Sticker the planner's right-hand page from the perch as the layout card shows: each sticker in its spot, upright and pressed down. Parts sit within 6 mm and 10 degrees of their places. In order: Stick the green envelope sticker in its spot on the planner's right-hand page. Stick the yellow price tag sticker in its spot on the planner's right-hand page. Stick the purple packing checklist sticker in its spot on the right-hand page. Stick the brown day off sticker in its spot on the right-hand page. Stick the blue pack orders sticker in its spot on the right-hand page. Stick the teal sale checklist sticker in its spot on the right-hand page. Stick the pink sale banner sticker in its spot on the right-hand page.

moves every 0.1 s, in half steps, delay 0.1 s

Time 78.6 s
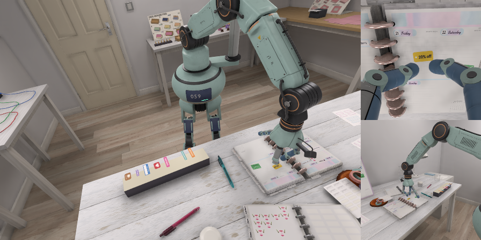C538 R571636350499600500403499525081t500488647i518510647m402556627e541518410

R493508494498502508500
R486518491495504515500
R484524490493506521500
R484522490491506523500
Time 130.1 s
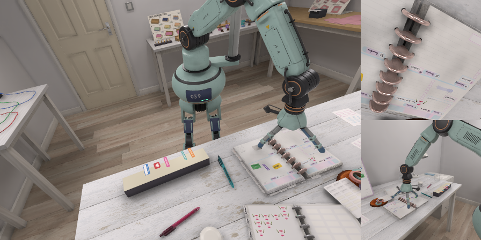C538 R587636371507600501597493522142t500388626i598557627m402556627e548510418

R485464495
R492480498
hold
R500500500
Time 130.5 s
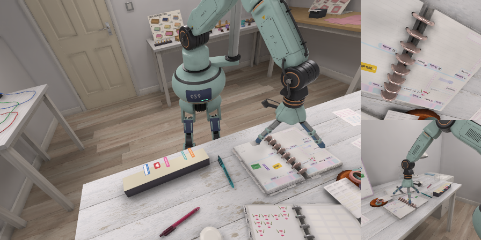C538 R584630370507600501597493522142t500388626i598557627m402556627e545505420

hold
Rt500504504
Rt500517514
Rt500526518
Rt500517512
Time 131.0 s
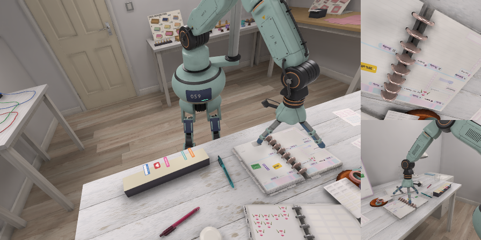C538 R584630370507600501597493522142t500399636i598557627m402556627e545505420

Rt500525512
Rt500528511
Rt500529509
Rt500530506
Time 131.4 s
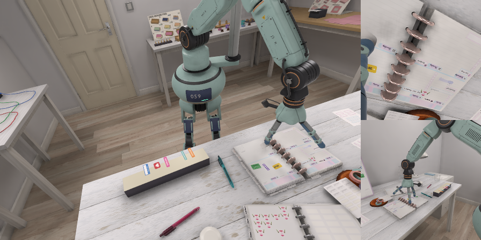C538 R584630370507600501597493522142t500432653i598557627m402556627e545505420

Rt500528503
Rt500520501
hold
Rt500504500
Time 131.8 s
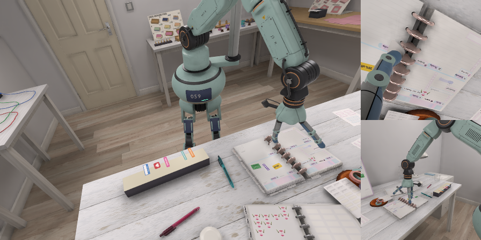C538 R584630370507600501597493522142t500463657i598557627m402556627e545505420

Rt500503500
hold
R496500499502498498500
R488498497508498493500t500501500
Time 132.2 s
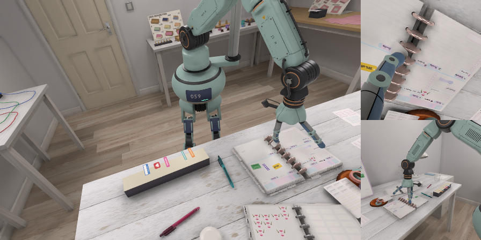C538 R584630370507600502597493522142t500467656i598557627m402556627e545505420

R484496497510498490500
R483496494511496488500
R482496496511496488500
R482496496511498486500
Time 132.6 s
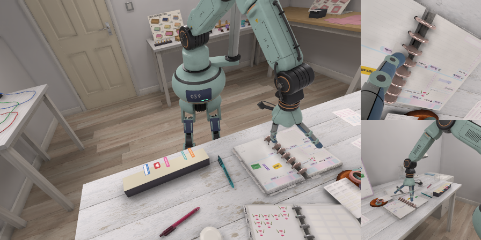C538 R581629370514599509596484524142t500467657i598557627m402556627e542506418

R484496497511498486500
R484498497509496486500
R482498496508498483500
R482496496508498481500
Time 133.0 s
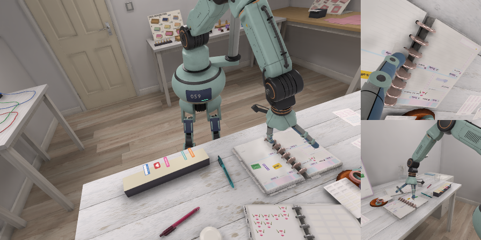C538 R577628369524596517593472524142t500467657i598557627m402556627e537507415

R484496499508498483500
R484496497506500483500
R484496497504500480500
R482496496504498480500
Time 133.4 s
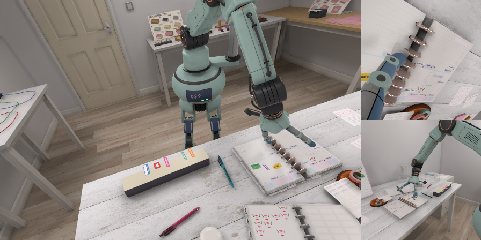C538 R574627369537591521588459523142t500467657i598557627m402556627e531508413

R482498498504500480500
R484498499504500480500
R484498499502500480500
R484498497500502480500
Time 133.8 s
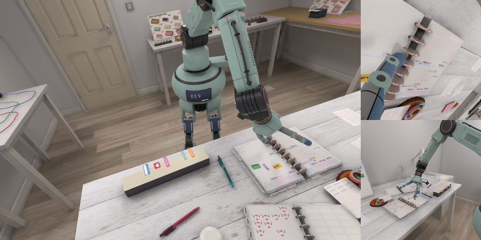C538 R571626368549584524581446523142t500467657i598557627m402556627e526509411

R484498497500504480500
R484498499500504480500
R484500499498502479500
R488506499498504481500
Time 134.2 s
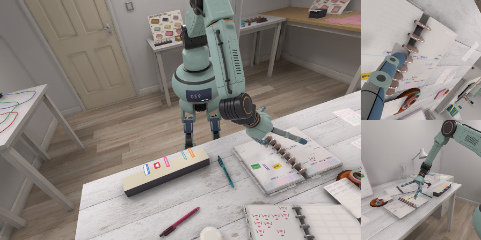C538 R568626368562575523572434521142t500467657i598557627m402556627e520511409

R494518501499504485500
R502528502
R508532502498500498500
R510532502
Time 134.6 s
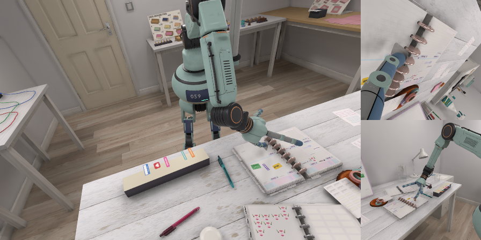C538 R567630368568570521567428520142t500467657i598557627m402556627e517515406

R506524501
hold
hold
Rt500496500
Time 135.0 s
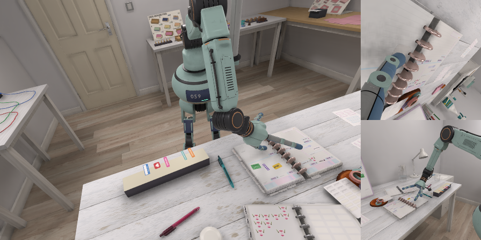C538 R568634368569570521567428521142t500468656i598557627m402556627e518519404

Rt500482499
Rt500486499
Rt500486499
Rt500505500
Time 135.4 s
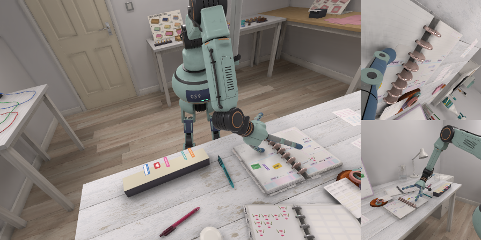C538 R568634368569570521567428521142t500453656i598557627m402556627e518518404

Rt500518500
Rt500521500
Rt500512499
Rt500503499
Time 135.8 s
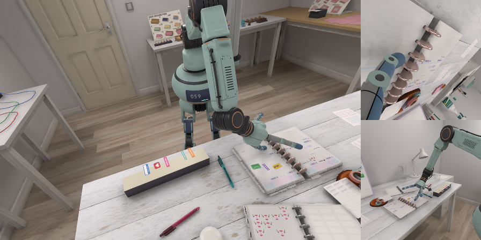C538 R568634368569570521567428521142t500470656i598557627m402556627e518518404

hold
Rt500501499
Rt500503499
Rt500504499
R500498500t500504499
R500480500t500504499
R500462500t500503499
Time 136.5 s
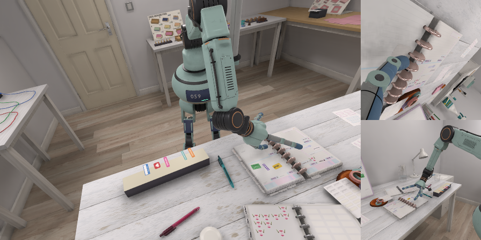C538 R568634368569570521567428521142t500474654i598557627m402556627e518518405

R502456500t500502499
R502462500t500502499
R500478500t500502499
Rt500503499
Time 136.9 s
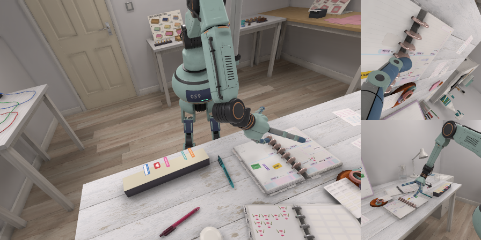C538 R568625369568570521567429521142t500478652i598557627m402556627e518512408

R500500500t500503498
hold
hold
Rt500491502i497498504m504498504
Rt500470504i488493511m512493511
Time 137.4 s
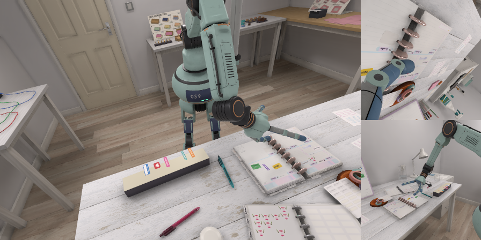C538 R568624369568570521567428521142t500481650i598557627m402556627e518511408

Rt500450500i479488517m521488517
Rt500453496i477487516m522487516
Rt500466493i484491510m516491510
Rt500483494
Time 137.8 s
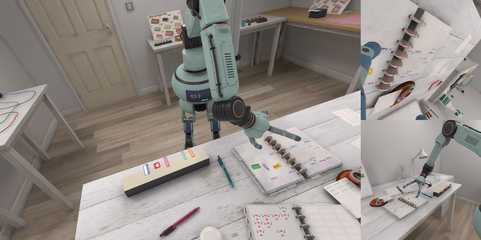C538 R568624369569570521567428521142t500429651i576544644m423544644e518511408

Rt500493497
hold
Rt500503499i507503496m494504496
Rt500508502i516509490m484509490
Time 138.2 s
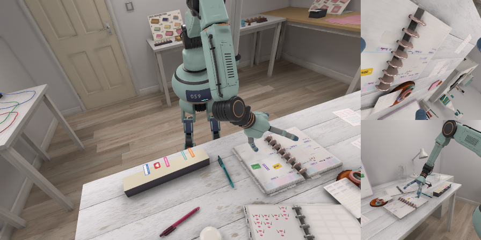C538 R568624369569570521567428521142t500418647i571542647m428541646e518511408

Rt500529507i518510488m482510488
Rt500529506i516509487m483510487
Rt500529504i513507488m487508488
Rt500529500
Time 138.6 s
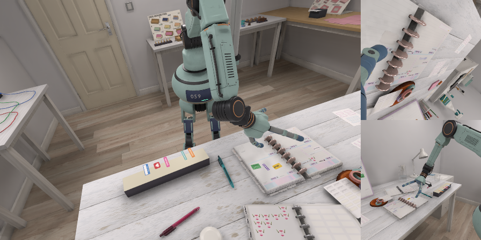C538 R568624369569570521567428521142t500447653i591552633m408553633e518511408

Rt500529498i505503495
Rt500522497
Rt500513497
Rt500506498
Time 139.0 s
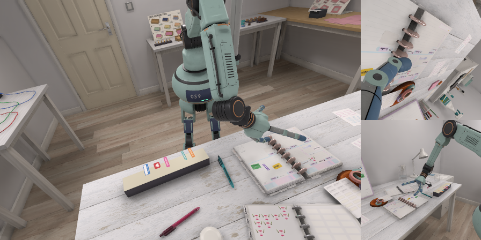C538 R568624369569570521567428521142t500479651i597556627m403557627e518511408

Rt500504498
Rt500503498
Rt500503498
Rt500487501i496498504
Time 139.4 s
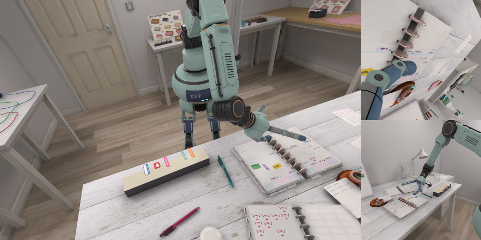C538 R568624369569570521567428521142t500485648i598556627m403557627e518511408

Rt500487501i485492513
Rt500493499i483491514
Rt500517494i483490513
Rt500519494i482489511
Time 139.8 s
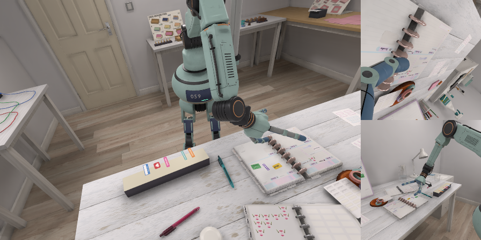C538 R568624369569570521567428521140t500476648i584549639m403557627e518511408

Ri481489509
Ri481489507
Rt500501500i480489506
Rt500499501i480489504
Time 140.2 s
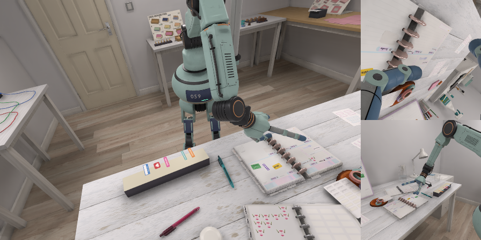C538 R568624369569570521567428521111t500493643i562535650m403557627e518511408

Rt500497502i480488502
Rt500496503i480488501
Ri480488499
Ri483491498
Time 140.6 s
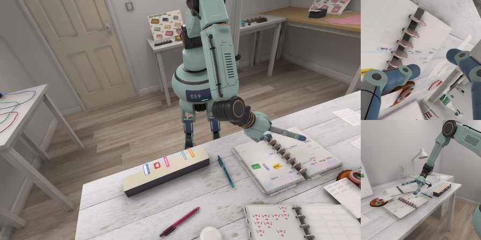C538 R568624369569570521567428521095t500490646i537521653m403557627e518511408

R500502500i489494497
R498518500500504500500i493496496
R496534499500506502500i495497496
R496544499499508504500i495497496
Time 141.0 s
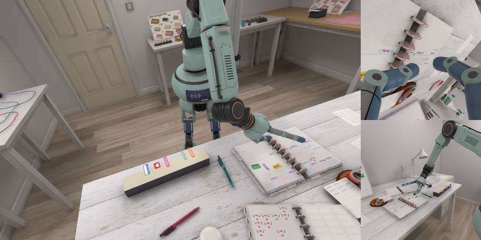C538 R568627369569570520567428520084t500489646i522513649m403557627e518512407

R496546499499508506500i497498498
R496546499499508506500
R498544500499508506500
R498534500
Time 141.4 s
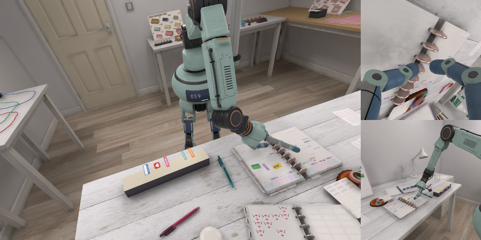C538 R567637368567572515571431516081t500489646i518511647m403557627e518517405

R500522500
R500512500
hold
hold
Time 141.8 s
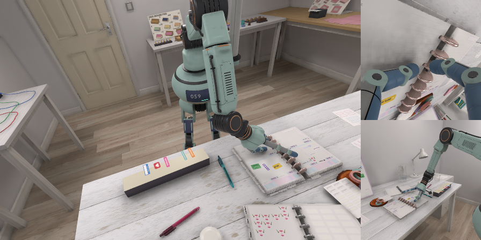C538 R567641368567573514572432515081t500489646i518511647m403557627e519521403

hold
R500504500
R500508498
hold
R500502500
Rt500499500
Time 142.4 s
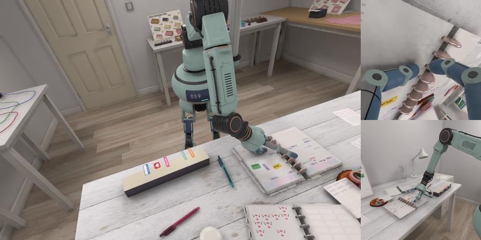C538 R567642368567573514572432515081t500489646i518511647m403557627e519522403

hold
Rt500499501
Rt500498501
R500502500t500498502
Rt500497502
hold
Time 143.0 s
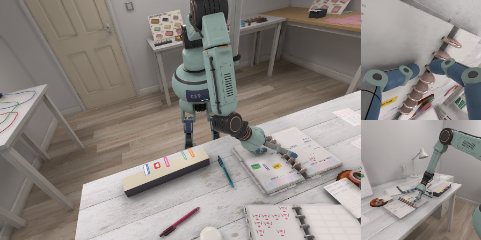C538 R567643368567573514572432515080t500489647i518511647m403557627e519522403

Rt500495501
hold
Rt500494501
R498494500
R498488500t500494502
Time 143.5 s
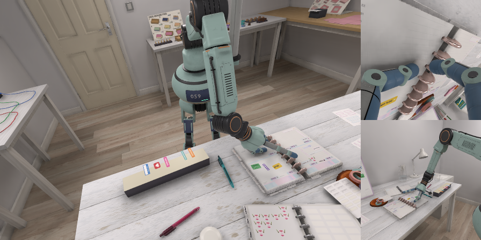C538 R567642368567573514572432515081t500488646i518511647m403557627e519522403

R496484499
R498486500t500502500
R498492500t500505499
hold
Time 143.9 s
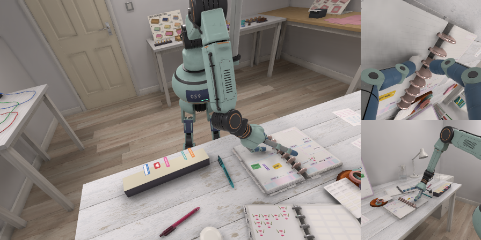C538 R567639368567573514572432515084t500484648i518511647m403557627e518519404

hold
hold
hold
hold
R502488500
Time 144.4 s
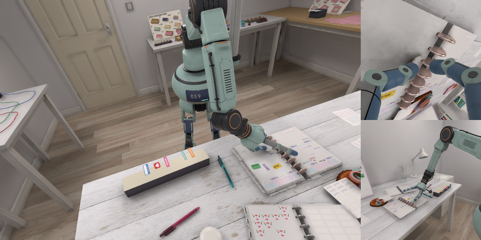C538 R566639368567573514572432515081t500488647i518511647m403557627e518519404

R504478501
R506474501
R505474503500498502500
R507478504502496509500
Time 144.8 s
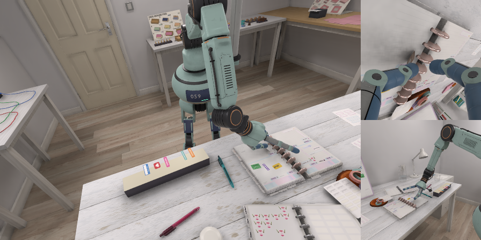C538 R567636368567573514572432515081t500488647i518511647m403557627e518516406

R512484503503494515500
R512490501500494516500
R512490503500494518500
R511490505500494518500
